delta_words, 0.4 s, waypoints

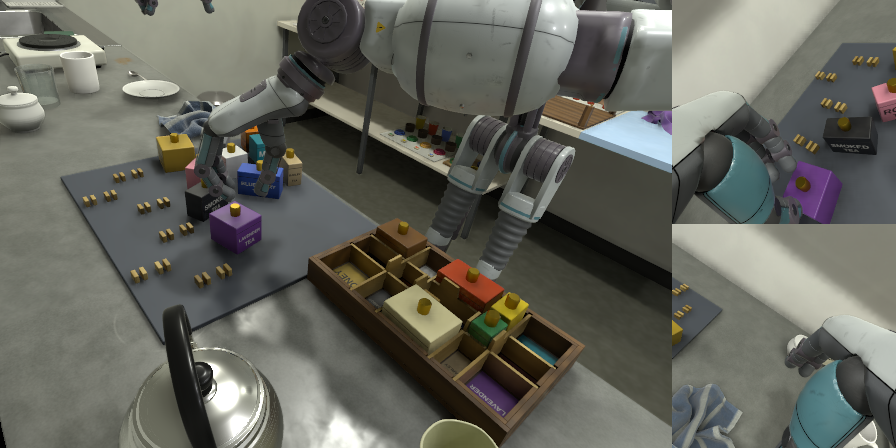R -342 177 1086, 0 100 0, -76 0 -64, 119, tips 21 -14 152, 30 130 154, 6 130 155. L -104 323 556, 0 100 -1, 98 0 21, 27, tips 21 -34 153, 34 -82 154, 9 -82 154. Base. Camera 1339, 6 56 82, 99 -10 0

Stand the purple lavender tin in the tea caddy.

R right 0 tipaway 0t500500500 L left 14 down 15 away 4 cw 2 tipleft 1 close 1t500500500i500500500m500500500 B500500500
